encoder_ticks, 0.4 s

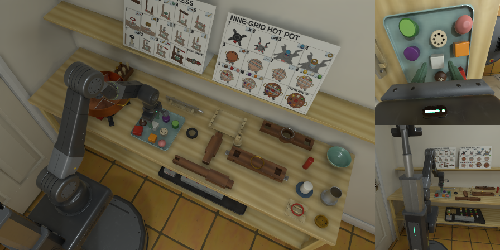R joints 6 48 85 0 47 85, 565 -122 61, 0 0 -100, -100 3 0, 53. Torso joints 441. Base. Camera -96 -641 1336, 48 24 -85, 44 -90 0
2120,2591,3019,2046,2580,3021,53,441,0,0,2048

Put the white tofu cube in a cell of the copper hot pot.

2118,2611,3022,2046,2558,3028,50,441,0,0,2048
